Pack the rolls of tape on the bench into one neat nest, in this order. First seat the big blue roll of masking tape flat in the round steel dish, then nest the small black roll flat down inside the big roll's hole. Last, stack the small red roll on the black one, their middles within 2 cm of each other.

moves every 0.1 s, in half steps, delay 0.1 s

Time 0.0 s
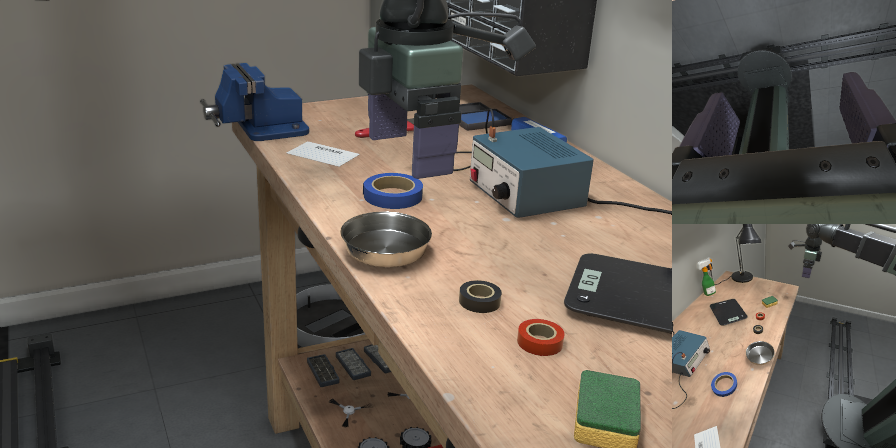C527 R516572434500600500533500406094e492524437

hold
R500502500
R500510500e500510500
R500520500e500520500
R500530500e500530500
R500538500e500538500
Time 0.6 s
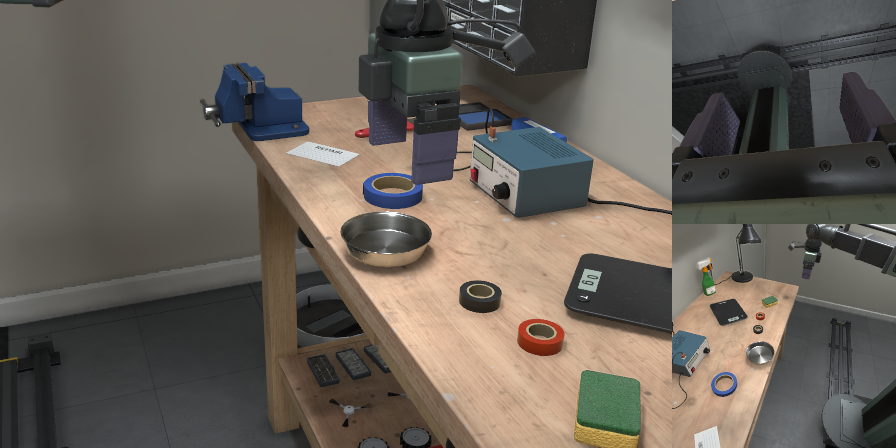C527 R516575434500600500533500406094e492526437

R500546500e500542500
R500552500e500544500
R500558500e500544500
R500558500e500544500
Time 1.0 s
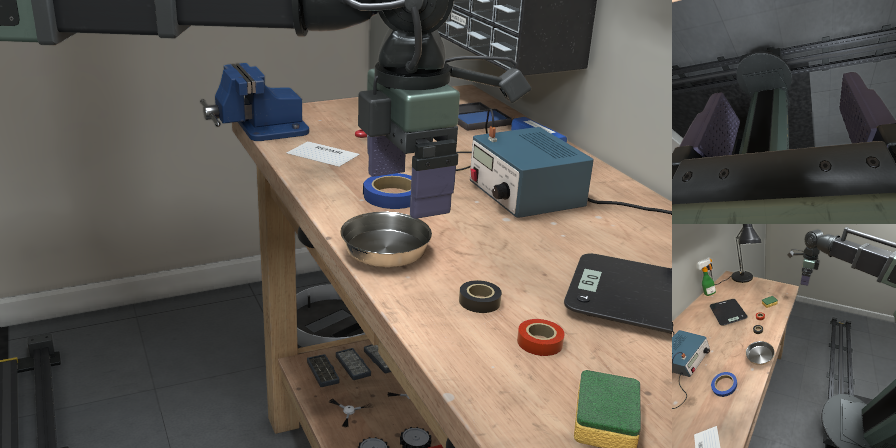C527 R516584434500600500533500406094e492535437

R500556500e500542500
R500556500e500542500
R500558500e500544500
R500558500e500544500
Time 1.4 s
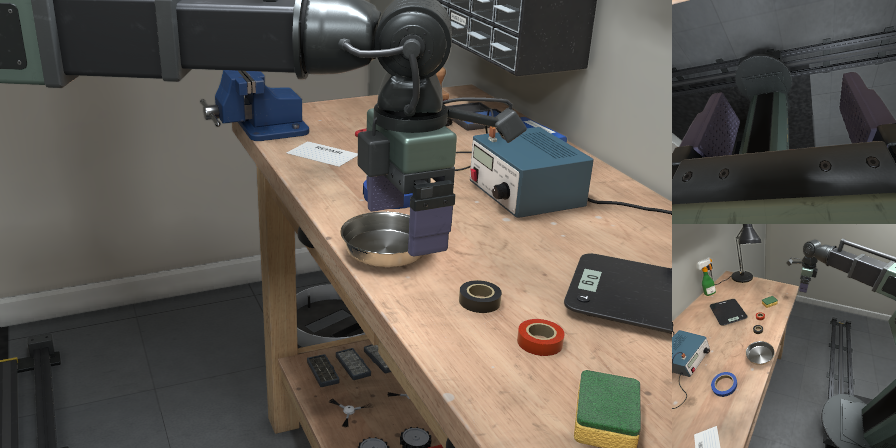C527 R516594434500600500533500406094e492545437

R500556500e500542500
R500556500e500542500
R500556500e500544500
R500556500e500542500
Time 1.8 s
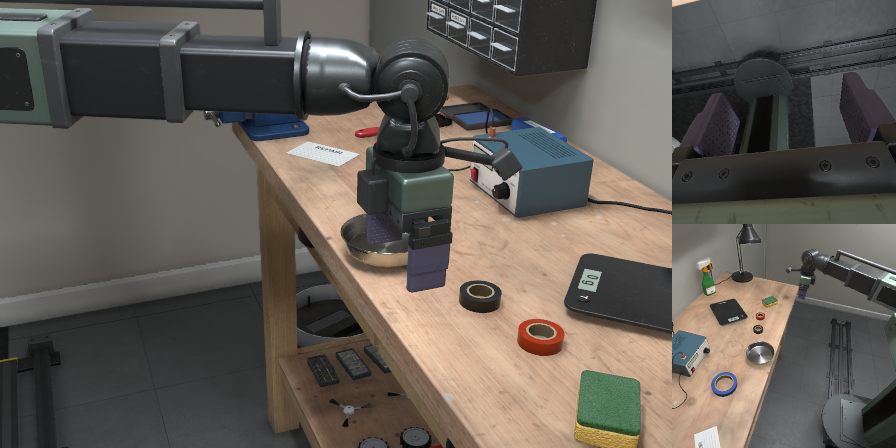C527 R516604434500600500533500406094e492555437

R500558500e500544500
R500556500e500544500
R500556500e500544500
R500556500e500544500
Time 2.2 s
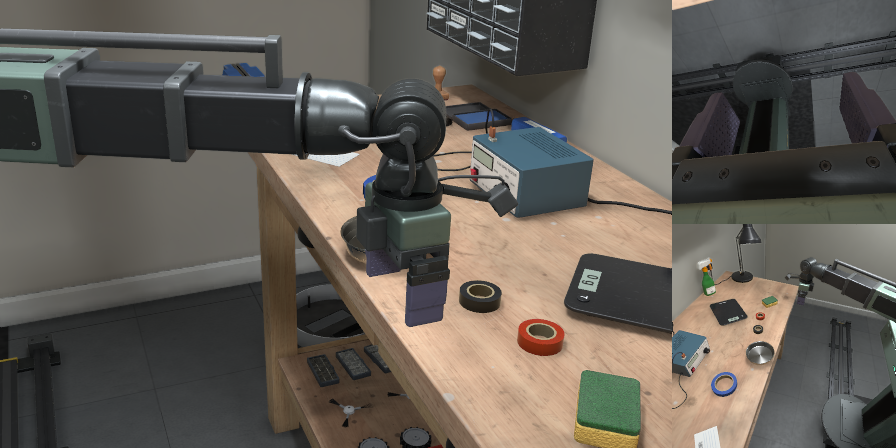C527 R516614434500600500533500406094e492565437

R500556500e500542500
R500556500e500542500
R500556500e500542500
R500554500e500544500
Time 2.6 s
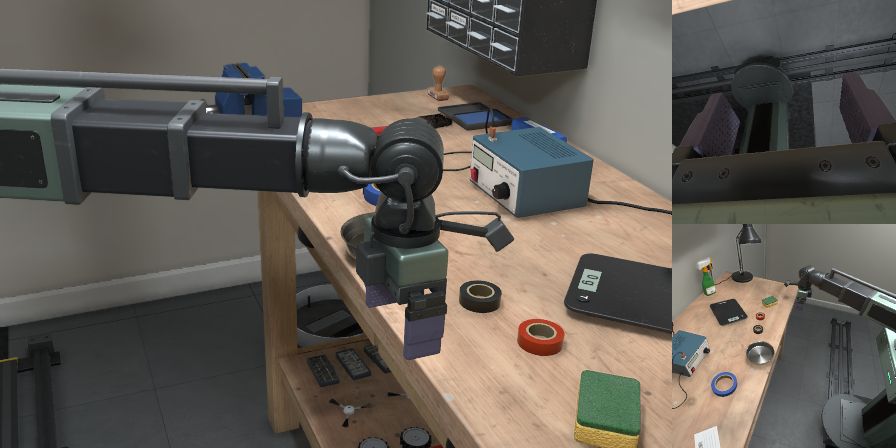C527 R516624434500600500533500406094e492575437

R500546500e500542500
R500536500e500536500
R500520500e500520500
R500506500
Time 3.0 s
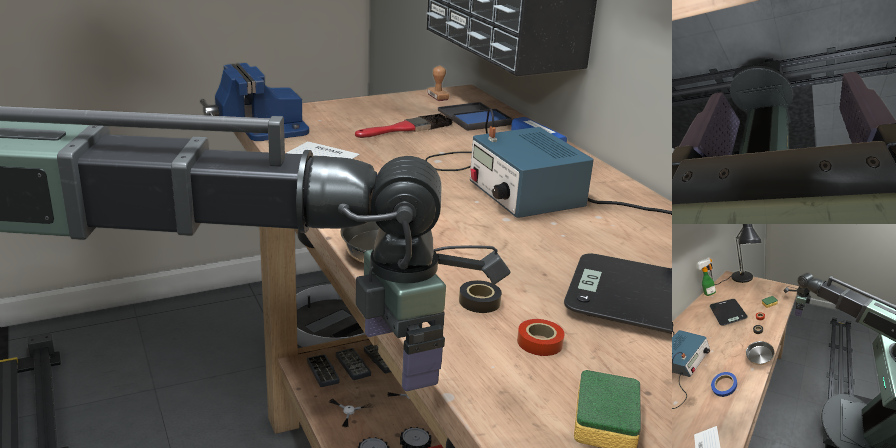C527 R516633434500600500533500406094e492584437

hold
hold
R501500516500502500460
R502500537500502500460
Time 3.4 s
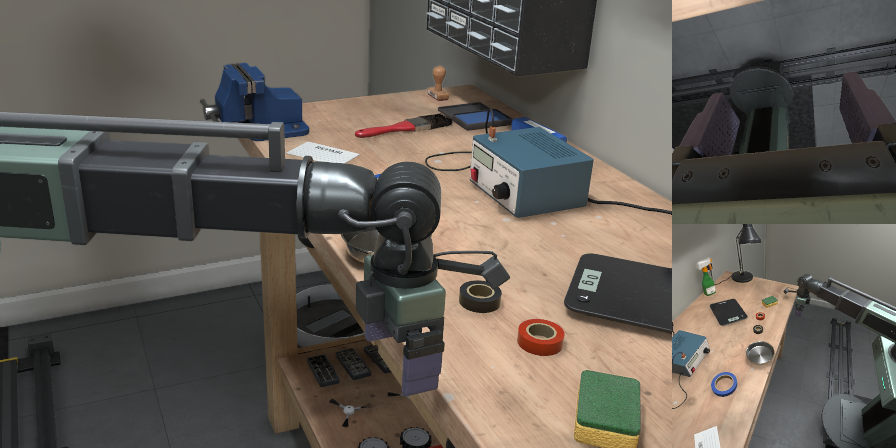C527 R516634435500600500533500405094e492585438

R504500566500506500460
R505500591500508500460
R506500603500508500460
R506500603500508500460
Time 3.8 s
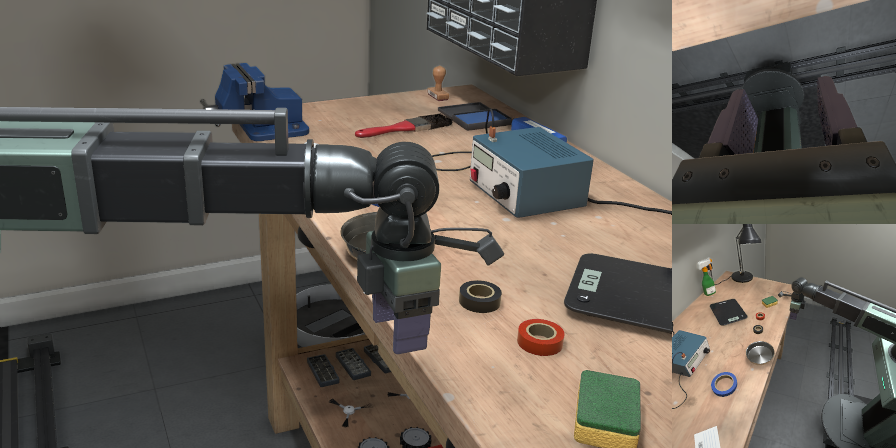C527 R518634454500600500528500404042e493585454

R505500605502510501473
R505500605502510501500
R505500605501508498500
R505500605501508498500
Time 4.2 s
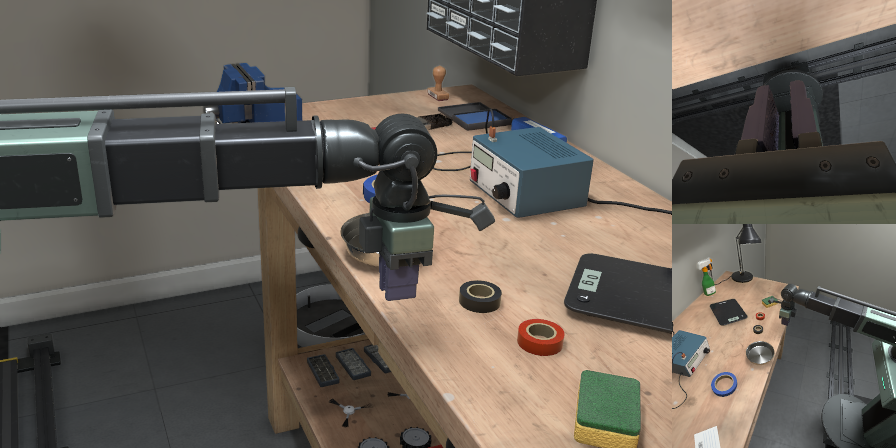C527 R519634476500600499521499402015e494585473

R505500605502510501500
R507500605502510501500
R507500605502508501500
R505500605500508500500
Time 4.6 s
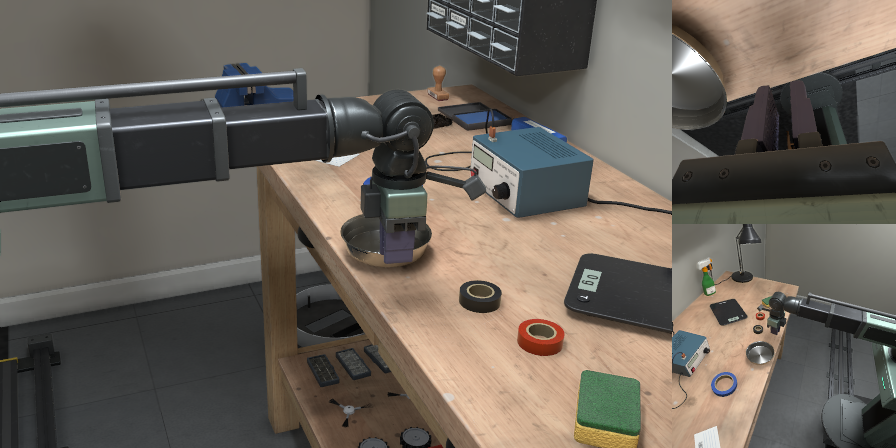C527 R520634500500600500514500401015e496585492

R505500605501510498500
R507500605503510499500
R508500604502508501500
R506500603502508501500
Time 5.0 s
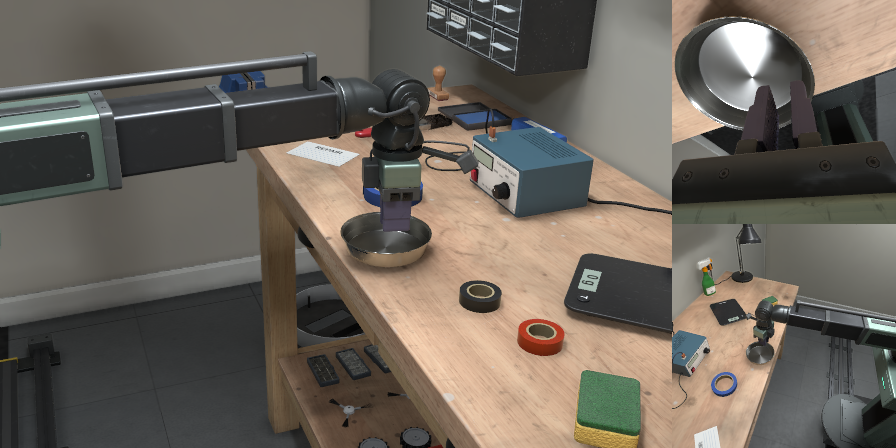C527 R521634520500600500508500400015e498585507

R505500605500508500500
R505500605500508500500
R505500605502508501500
R506500603503510499500
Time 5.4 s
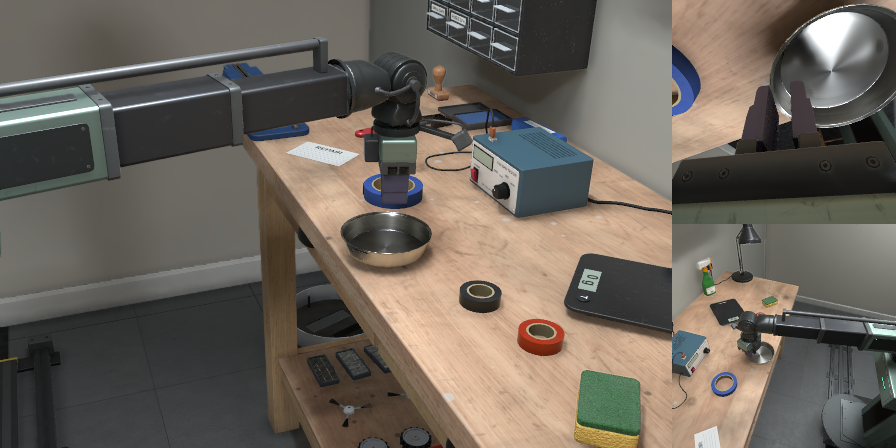C527 R522634546500600500501500400015e501585533

R508500604501510498500
R506500603500508500500
R505500605502508501500
R505500600502508501500
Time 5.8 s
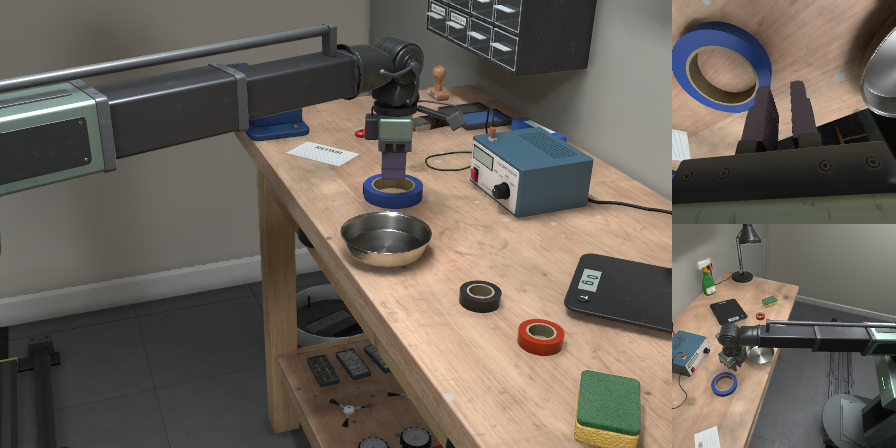C527 R523634566500600499495499400015e503585549

R504500575500506500500
R503500544501504498500
R500500518
R500500504
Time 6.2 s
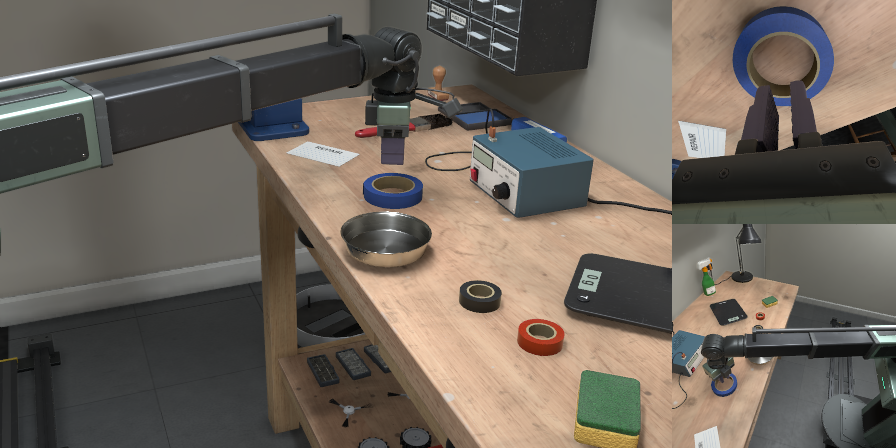C527 R524634580500600500490500400015e505585564

hold
hold
R500504500
R500518500e503518499
R500534500e503534499
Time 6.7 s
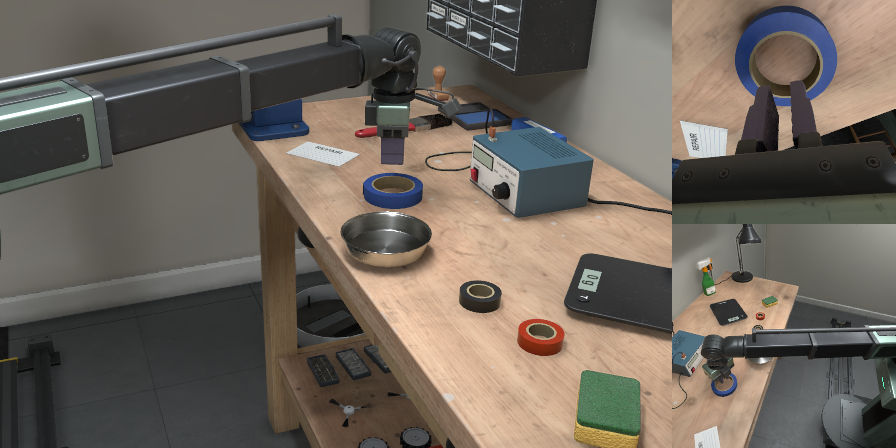C527 R524635580500600500490500400015e505585564

R501540498e503540499
R500534500e503534499
R500518500e502518501
hold
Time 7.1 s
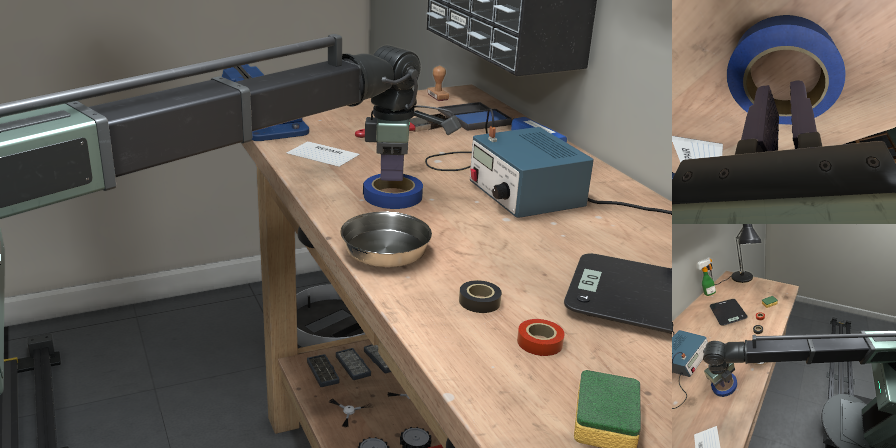C527 R524642580500600500490500400015e505593564

hold
R500498500
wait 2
R500506500e502506501
R500520500e502520501
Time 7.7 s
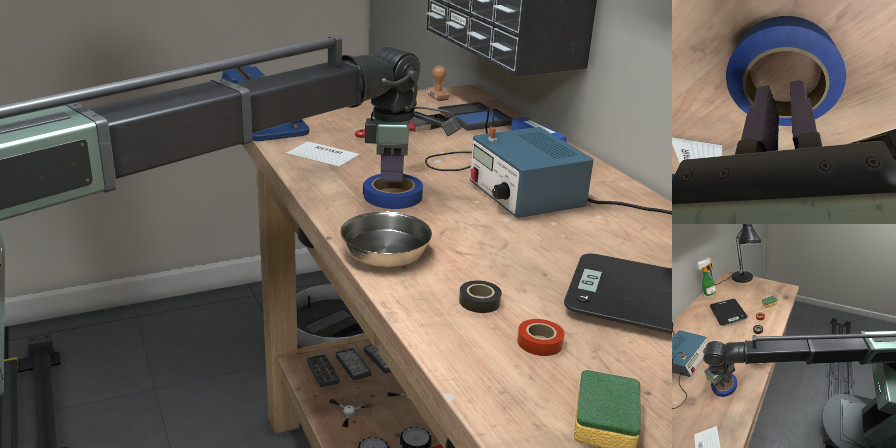C527 R524642580500600500490500400015e505593564

R500532500e502532501
R500532500e502532501
R500520500e502520501
hold
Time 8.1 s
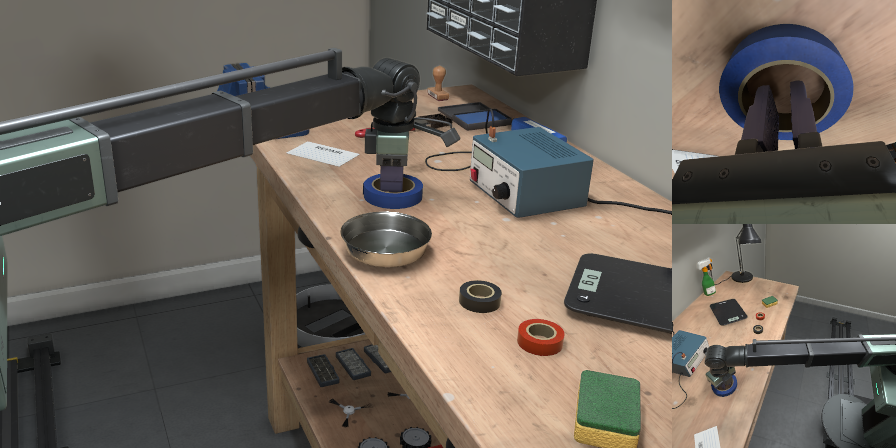C527 R524648580500600500490500400015e505599564

hold
R500498500500500500528
hold
hold
hold
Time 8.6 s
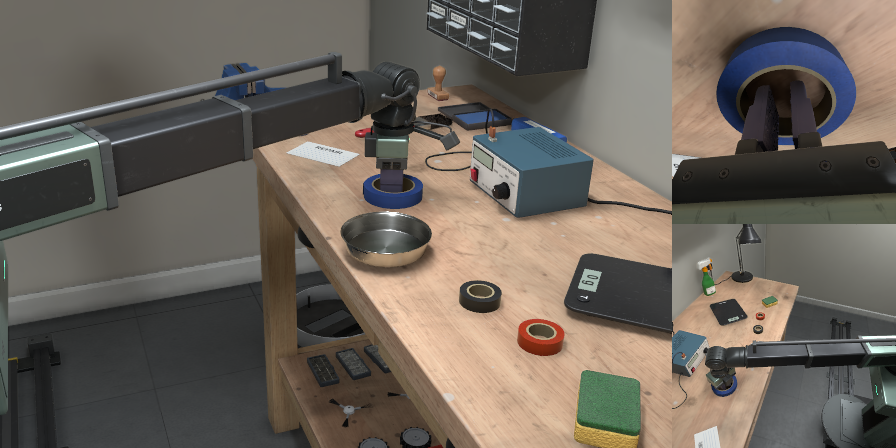C527 R524648580500600500490500400015e505600564

hold
hold
hold
hold
R500500500499500502504
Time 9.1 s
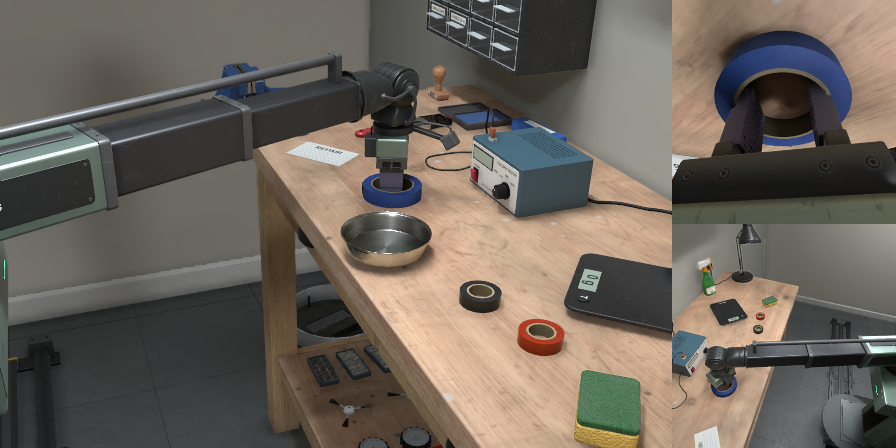C527 R524648580500600500490500400042e505600564

hold
hold
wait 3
R500498500
R500486500e498486499
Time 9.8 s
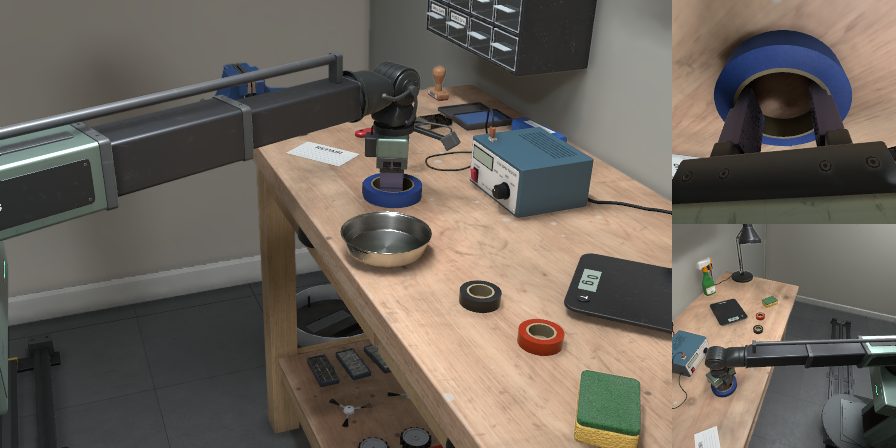C527 R524648580500600500490500400044e505600564

R500470500e498470499
R500454500e498460499
R500450500e498456499
R500452500e498456499
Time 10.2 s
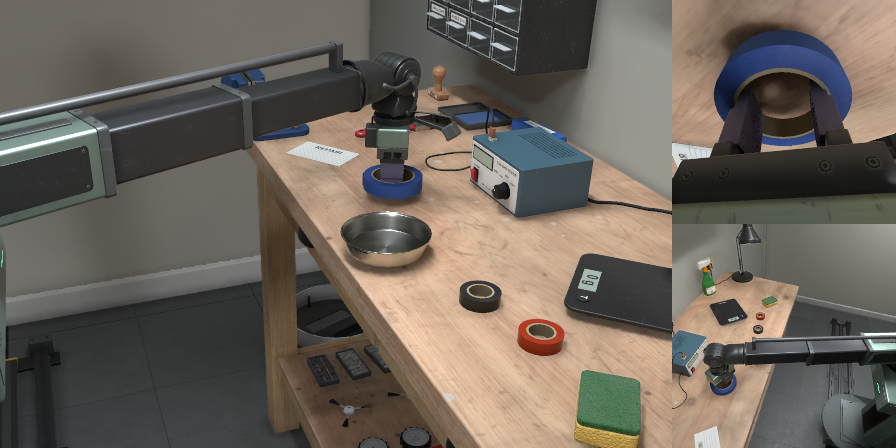C527 R524643580500600500490500400044e505594564

R500462500e498462499
R500482500
hold
R500502500
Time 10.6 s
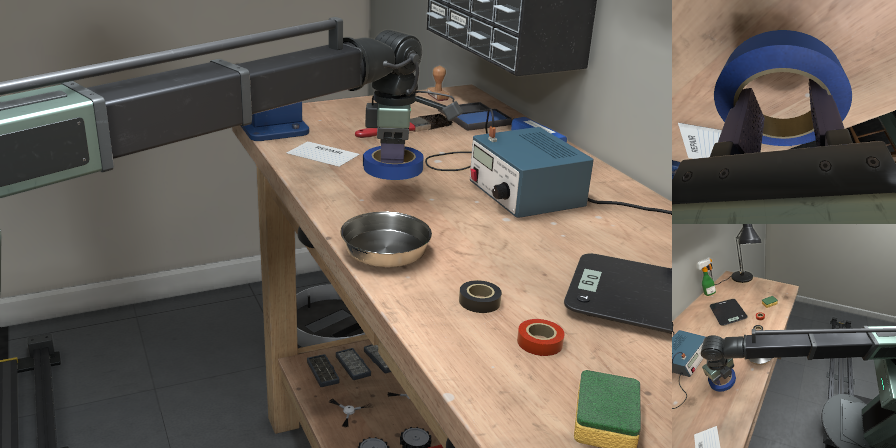C527 R524635580500600500490500400044e505587564

hold
hold
R498498486500504500500
R495498464501510498500
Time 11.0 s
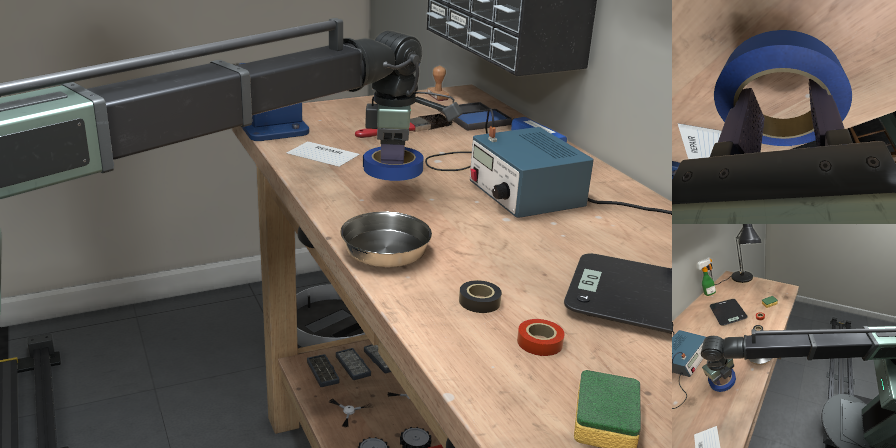C527 R524636580500600500490500401044e505587564

R492500434501518498500
R490500411500526500500
R487500398500530500500
R486500396500530500500
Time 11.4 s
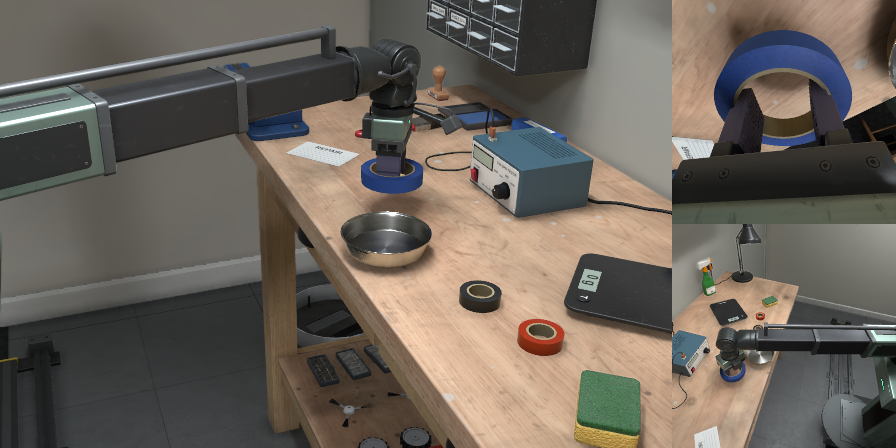C527 R522635564500600500474500403044e503587552

R488500396500528500500
R489500397499528502500
R488500396499528502500
R488500401498528499500
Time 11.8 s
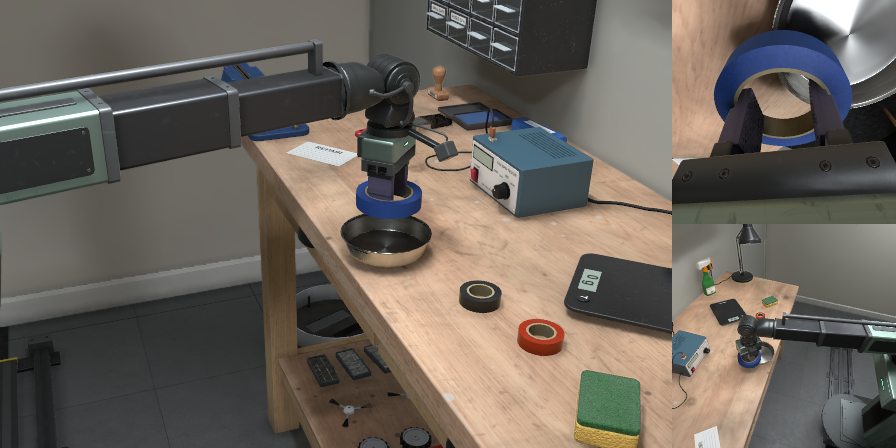C527 R519635541500600500454500411044e499587531

R491500427498520499500
R495500455500512500500
R498500481500506500500
hold
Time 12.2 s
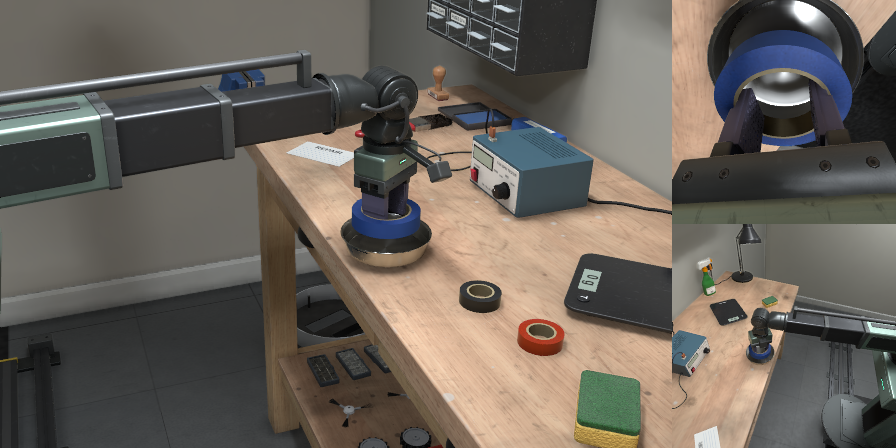C527 R518635527500600501442501419044e495587515

hold
hold
hold
R500504500
R500518500e500518500
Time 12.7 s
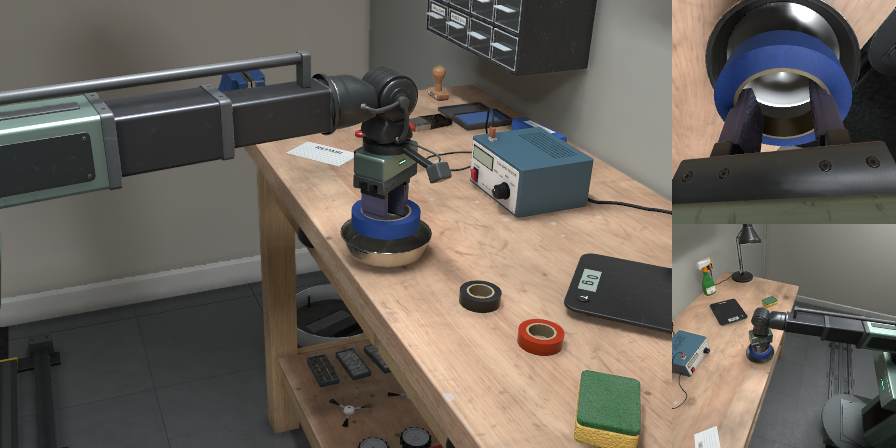C527 R518636527500600500442500419044e495587516

R500534500e500534500
R500542500e500542500
R500538500e500538500
R500526500e500526500
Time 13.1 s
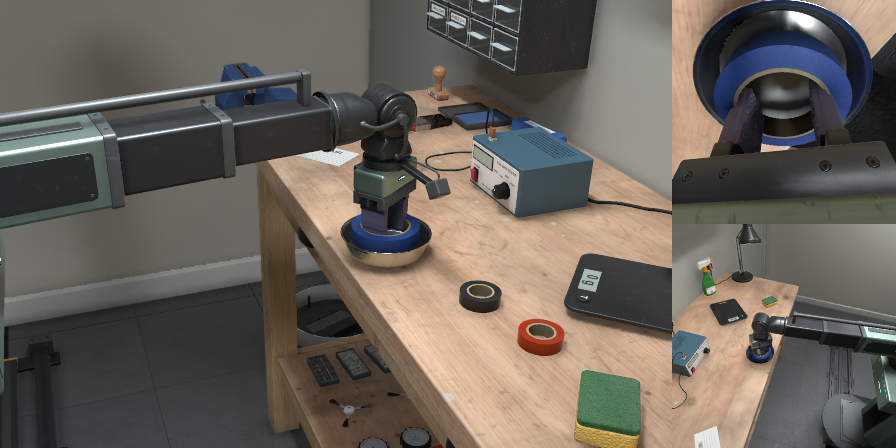C527 R518643527500600500442500419044e495593516

hold
hold
hold
hold
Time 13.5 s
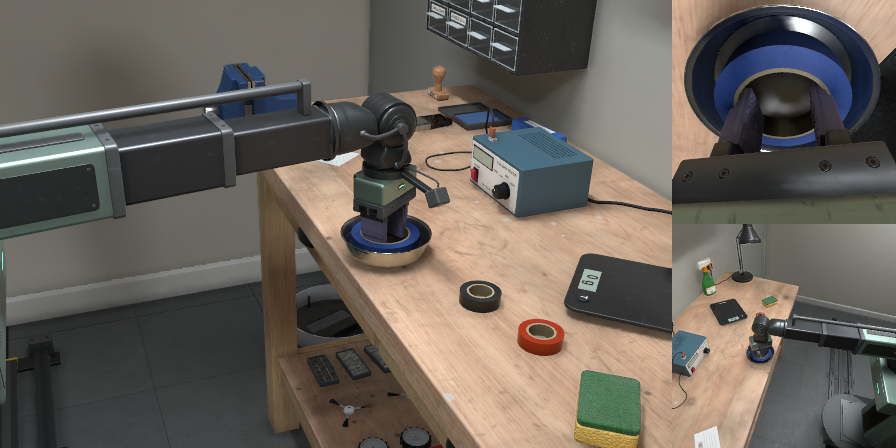C527 R518645527500600500442500419044e495596516

R500500500500500500490
R500500500500500500490
R500500500500500500490
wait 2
R500500500500500500489
hold
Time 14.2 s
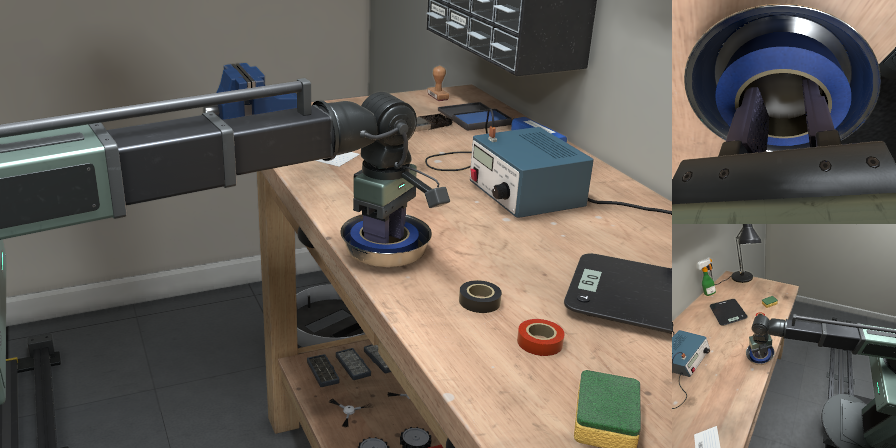C527 R518645527500600500442500419034e495596516

hold
hold
hold
R500498500
R500486500e500486500
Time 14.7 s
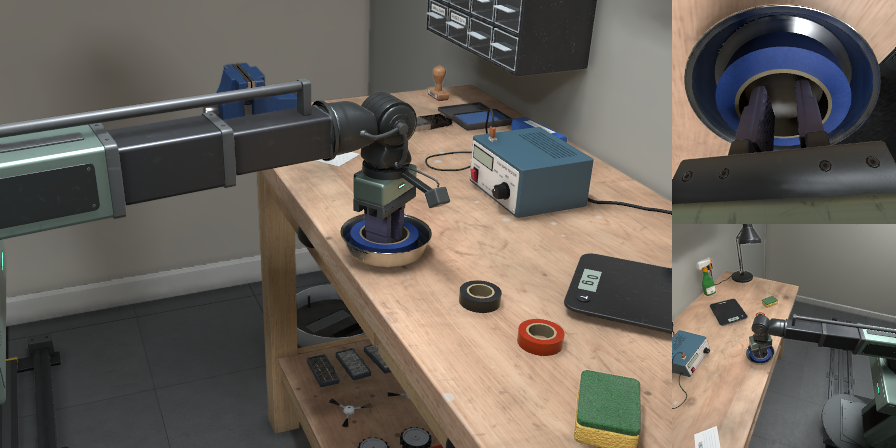C527 R518645527500600500442500419023e495596516

R500472500e500472500
R500464500e500464500
R500470500e500470500
R500484500e500484500
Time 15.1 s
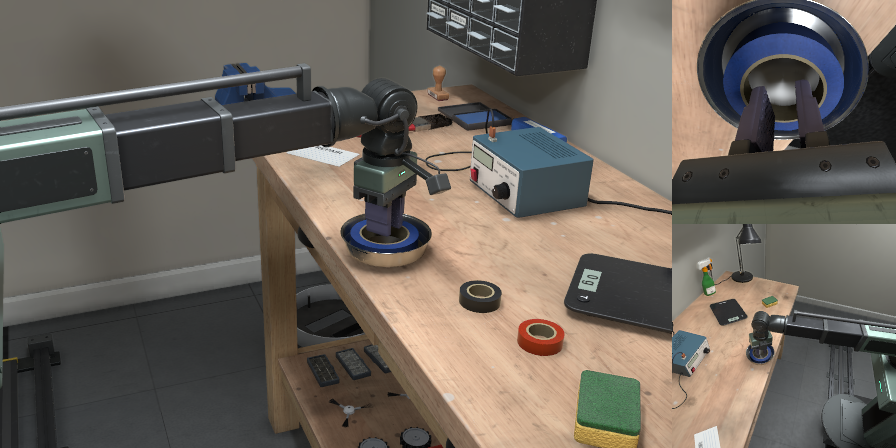C527 R518639527500600500442500419023e495591516

hold
hold
R505502494503502504477
R514500485505504507500
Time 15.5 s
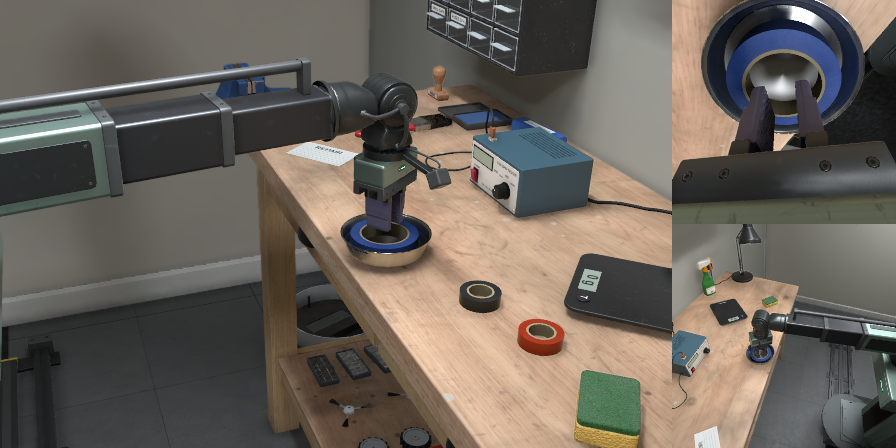C527 R518638527500600500442500419023e495589516

R525498472511508514500
R534496461516514521500
R539492456519514525500
R539490456520514523500
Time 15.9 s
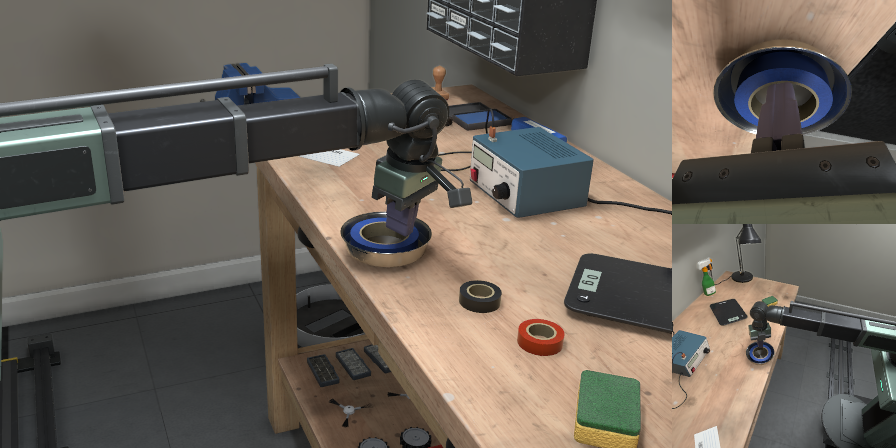C527 R524637520488599511436500424000e504589507

R539486456520514523500
R539484456522514524500
R540480457523514522500
R540478457524514520500
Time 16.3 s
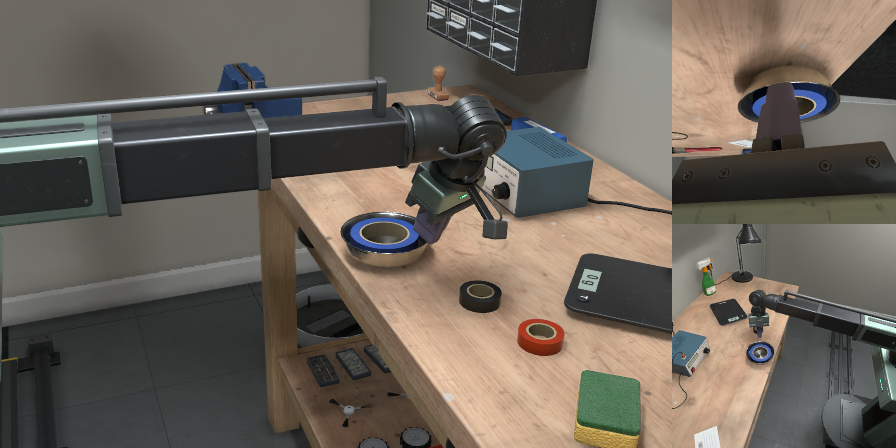C527 R532634510473592529428500431000e520589492

R540476457522514519500
R540472457522514519500
R542468458524514518500
R540468457524514518500
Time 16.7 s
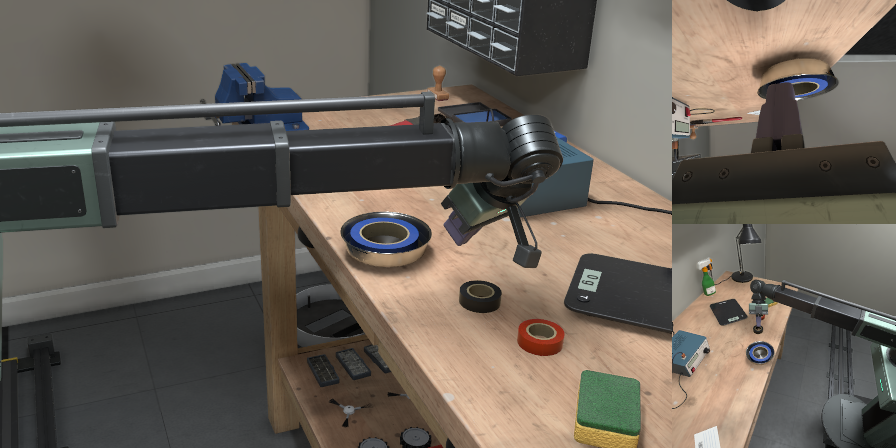C527 R542628501464580547421500439000e533589477

R529476467518510513500
R518486482510506507500
R507492495505504503500
hold
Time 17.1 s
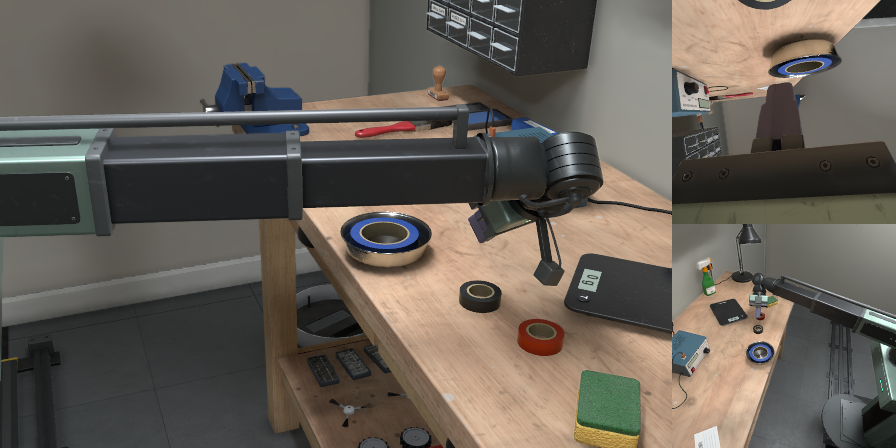C527 R547624495461571559417500445000e541589465

R500500500500500500500
hold
hold
R500510500e500510500
R500526500e500526500
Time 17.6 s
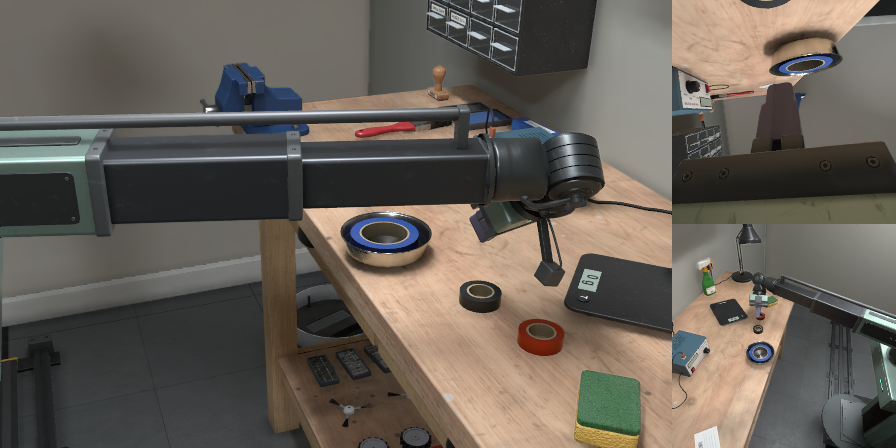C527 R547624495461571559416500445000e541589464

R500542500e499538502
R500552500e498544504
R500556500e498544504
R500552500e499544502
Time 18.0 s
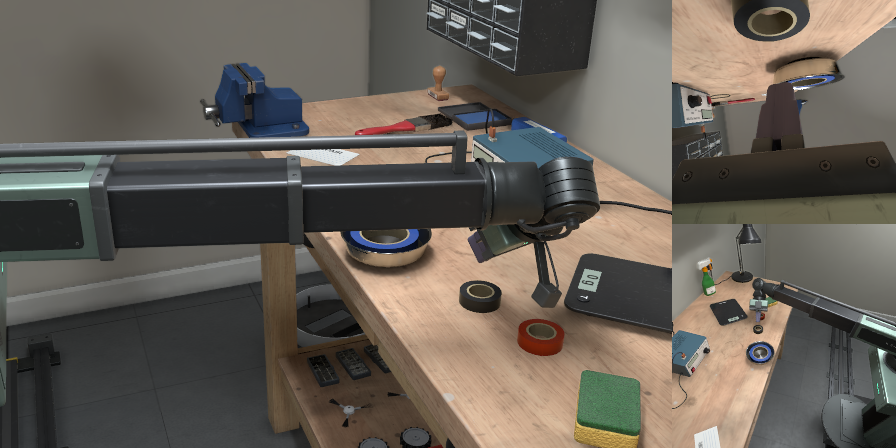C527 R547633495462571559416500445000e541597464

R500542500e501542498
R500526500e504530497
hold
hold
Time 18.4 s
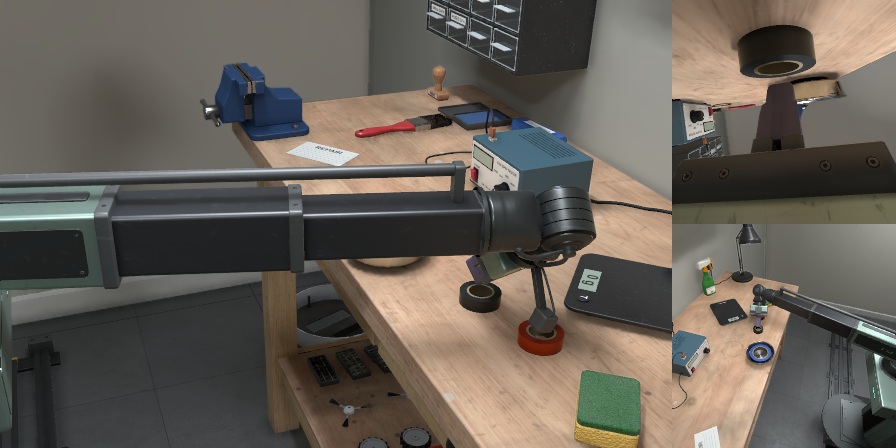C527 R547640495461571559416500445000e541606464

hold
hold
R500502500
R500510500e500510500
R500520500e500520500
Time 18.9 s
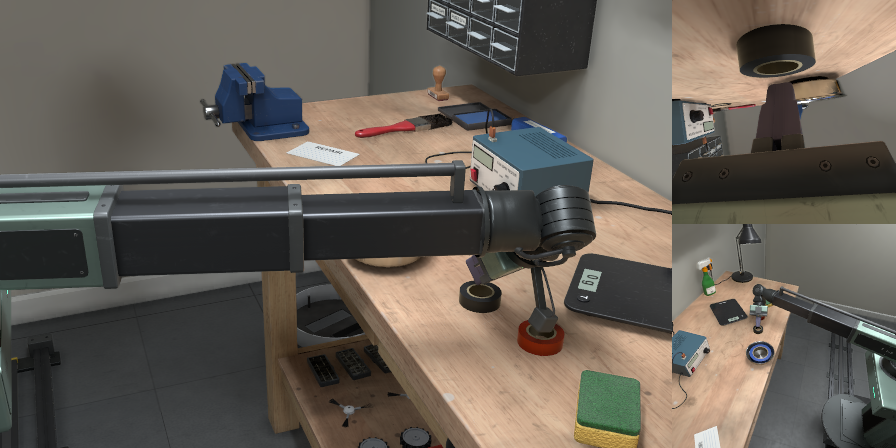C527 R547641495461571559416500445000e541606464

R500524500e500524500
R500516500e500516500
hold
hold
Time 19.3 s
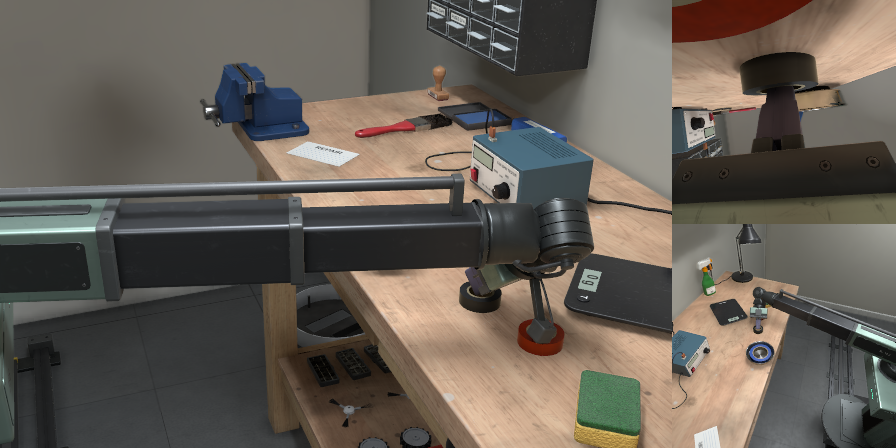C527 R547644495461571559416500445000e541610464

R500500500500500500513
hold
R500500500
hold
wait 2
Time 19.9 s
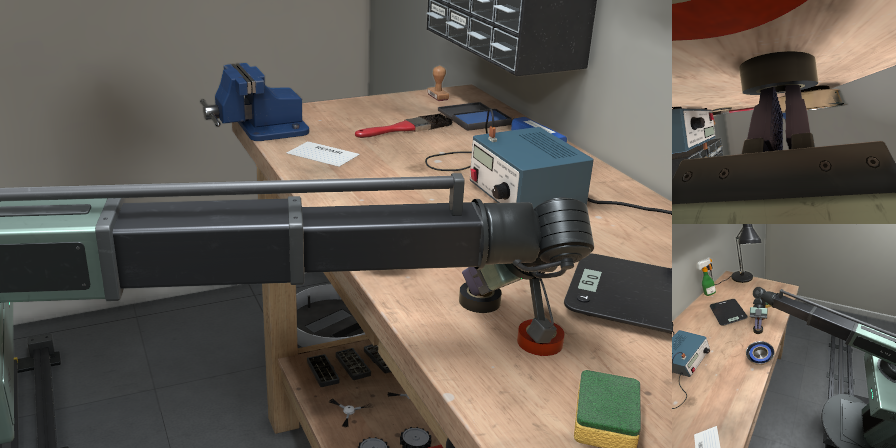C527 R547644495461571559416500445012e541610464

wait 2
R500498500
R500486500e500486500
R500470500e500470500
R500456500e503460499
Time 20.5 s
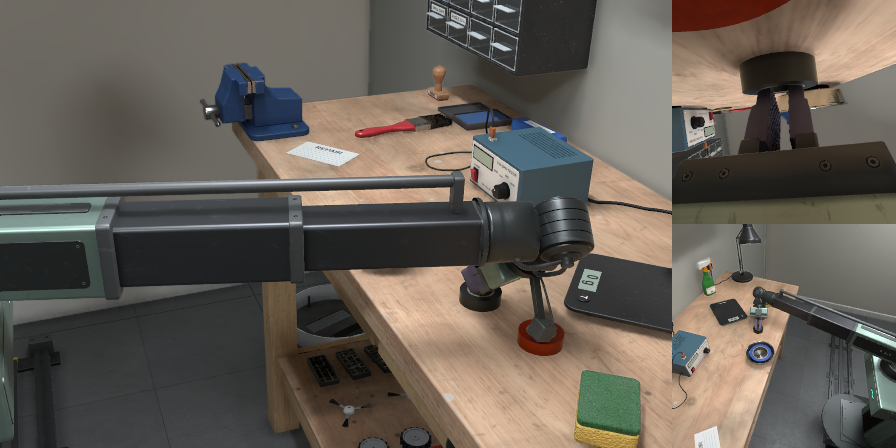C527 R547643495461571559416500445012e541609464

R500450500e503456499
R500454500e501456498
R500466500e500464500
R500482500e500482500
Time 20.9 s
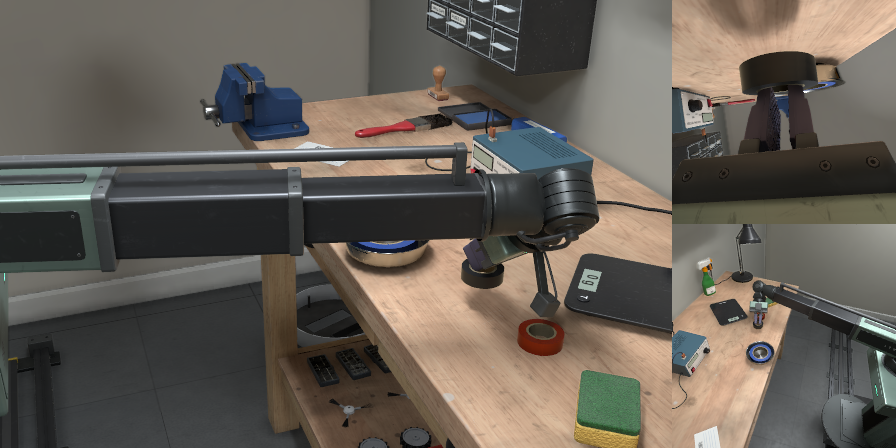C527 R547633495461570559416500445012e541599464

hold
hold
hold
R491500509
R481500522
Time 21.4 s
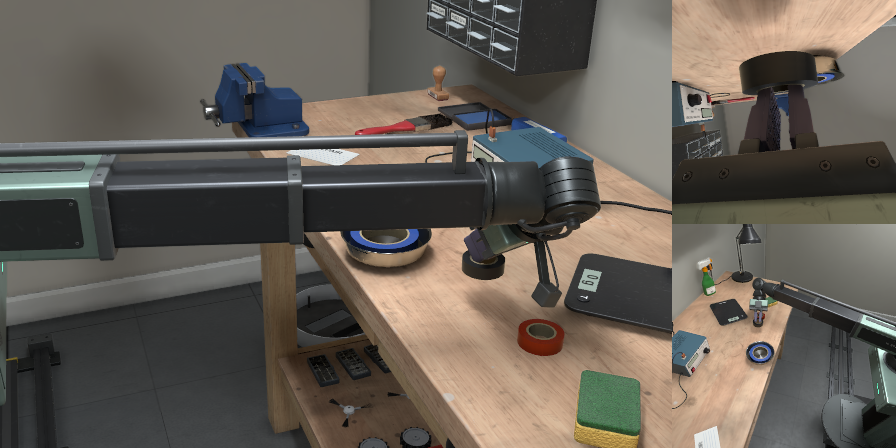C527 R547631495461571559416500445012e541597464

R462500542
R446500561
R438500568
R438500568
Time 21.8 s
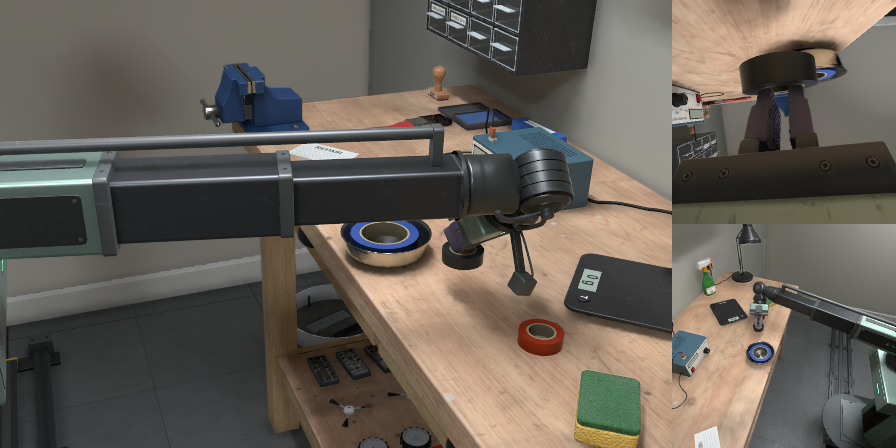C527 R540631504461571559416500445012e534597472

R439500566
R438500568
R439500566
R443500564
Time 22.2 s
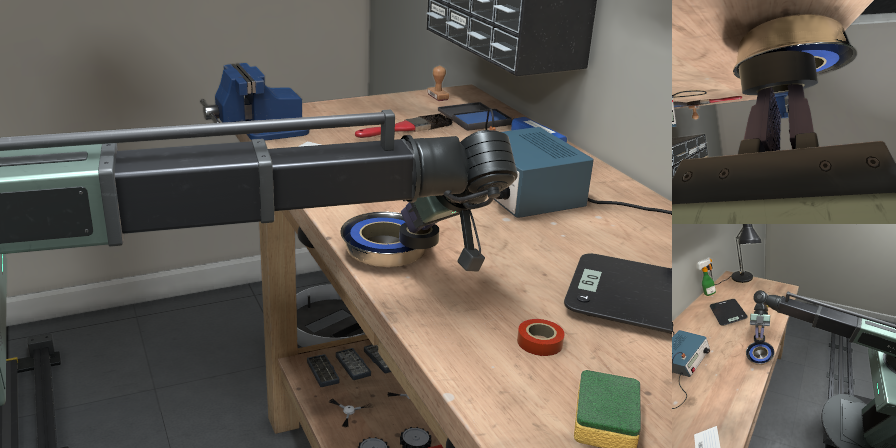C527 R524631521461571559416500445012e517597488

R457500548
R475500530
R489500513
hold
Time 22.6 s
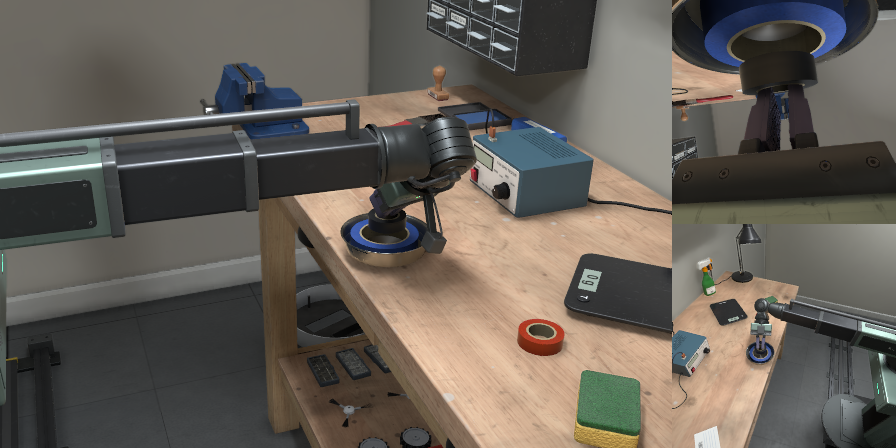C527 R516631529462571559416500445012e511597494

hold
hold
R500510500e500512500
R500528500e500528500
R500540500e500540500
